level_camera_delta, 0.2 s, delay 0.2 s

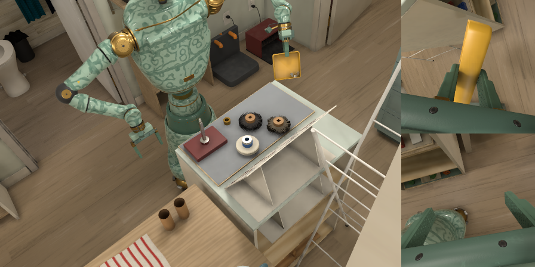R -456 1328 1059, 22 93 -28, -80 1 -60, 110. L 259 1197 1490, 2 85 -52, -3 52 85, 29. Base. Camera 2113, -12 76 64, 99 15 0

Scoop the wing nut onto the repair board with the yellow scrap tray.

R500500500 L563454449501503499490 B500500500
